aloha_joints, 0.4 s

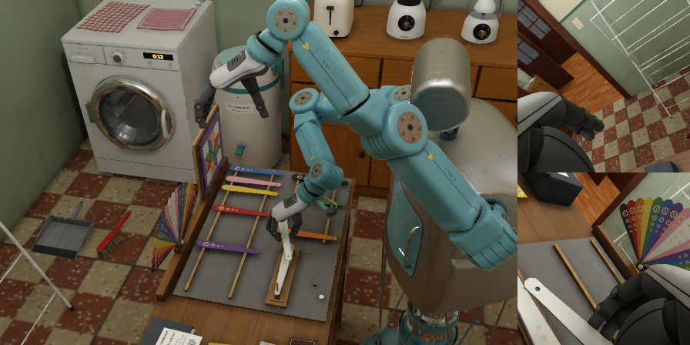R joints 76 42 -95 134 27 -92 95, 411 -132 107, 3 -2 -100, 100 -2 3, 18, tips 15 30 124, 24 63 125, 6 63 125. L joints 142 -14 -48 11 51 -105 22, 534 51 636, 0 0 -100, -100 0 0, 96, tips 15 12 123, 21 -106 124, 4 -106 125. Torso joints 313. Base. Camera 574 944 1225, -7 -77 -63, -99 12 -4
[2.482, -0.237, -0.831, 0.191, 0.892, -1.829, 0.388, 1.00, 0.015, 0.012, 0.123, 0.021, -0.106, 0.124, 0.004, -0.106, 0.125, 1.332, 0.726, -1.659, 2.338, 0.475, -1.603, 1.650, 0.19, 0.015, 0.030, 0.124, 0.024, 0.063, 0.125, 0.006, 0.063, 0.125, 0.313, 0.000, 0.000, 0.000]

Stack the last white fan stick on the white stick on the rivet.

[2.493, -0.251, -0.833, 0.157, 0.894, -1.816, 0.376, 1.00, 0.015, 0.012, 0.123, 0.021, -0.106, 0.124, 0.004, -0.106, 0.125, 1.344, 0.352, -1.641, 2.077, 0.585, -1.906, 1.966, 0.03, 0.016, 0.034, 0.123, 0.024, 0.061, 0.124, 0.006, 0.062, 0.124, 0.313, 0.000, 0.000, 0.000]
